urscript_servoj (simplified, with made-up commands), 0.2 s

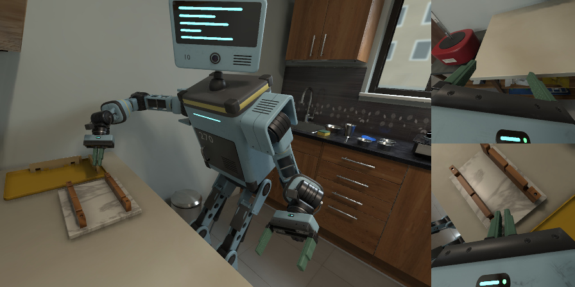R joints 113 71 -96 110 -77 46 -29, 519 -278 915, 31 53 -79, 86 -50 1, 8. L joints -10 2 52 144 55 -54 131, 308 471 890, 90 15 -41, -4 -91 -42, 110. Torso joints 408. Base. Camera 710 636 1300, -66 -69 -31, -74 67 7
right: servoj([1.9693, 1.2360, -1.6824, 1.9127, -1.3492, 0.8048, -0.5015])
right: rq_move(237)
left: servoj([-0.1830, 0.0313, 0.9045, 2.5127, 0.9613, -0.9388, 2.2822])
left: rq_move(0)
set_torso([0.408])
set_base([0.000, 0.000, 0.0000])

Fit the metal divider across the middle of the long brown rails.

right: servoj([1.9411, 1.3054, -1.6623, 1.8877, -1.3964, 0.7818, -0.4203])
right: rq_move(235)
left: servoj([-0.1844, 0.0287, 0.9004, 2.5085, 0.9592, -0.9355, 2.2770])
set_torso([0.410])
set_base([0.000, 0.000, -0.0001])
